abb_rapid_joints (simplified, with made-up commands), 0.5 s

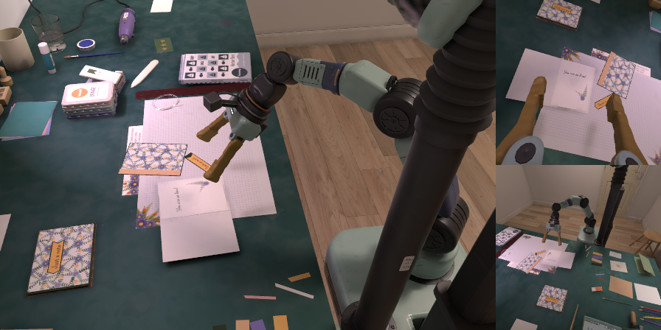R joints -48 21 78 34 56 -59, 257 375 114, -4 64 -77, 100 7 0, 100. Torso joints 486. Camera -375 371 695, 71 -8 -70, -12 -99 -1
MoveAbsJ [-48.1,21.0,78.2,33.8,55.6,-59.1], v10, fine, tool0;
g_MoveTo 100.0;
Set_torso [486.2];

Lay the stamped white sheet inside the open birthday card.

Stop;
